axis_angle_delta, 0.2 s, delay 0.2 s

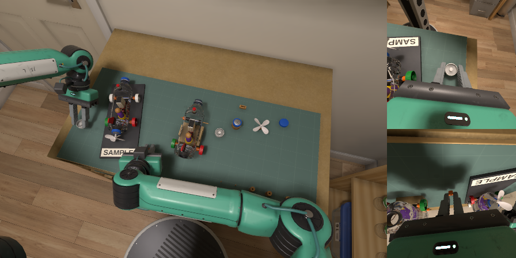R 380 307 42, 57 38 -73, -55 83 0, 10. L 316 559 43, -65 -22 -72, -32 95 0, 29. Base. Camera 306 61 700, 29 24 -93, 58 -82 -3

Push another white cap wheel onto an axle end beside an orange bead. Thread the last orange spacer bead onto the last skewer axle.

right position: 3.2 -2.0 4.4; rotation: -0.27 0.59 -0.76 23.0; gripper: 0.0
left position: 3.3 -4.4 6.7; rotation: 0.12 -0.71 -0.70 20.6; gripper: 0.0
base: 0.0 0.0 0.0
